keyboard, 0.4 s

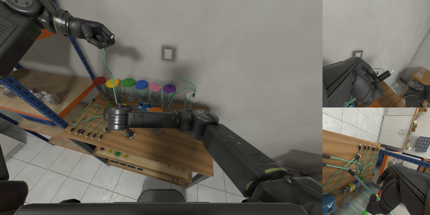R -211 422 330, 8 58 81, -96 26 -9, 15, tips 14 20 91, 14 59 91, 5 36 62, -8 34 55, -18 33 50. L -165 133 376, 67 57 -46, -57 0 -82, 0, tips 15 -31 89, 16 -45 91, 6 -38 52, -8 -36 47, -18 -35 43. Base. Head 0 49. Camera 671, 0 75 66, 100 0 0

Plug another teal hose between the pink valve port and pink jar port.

-
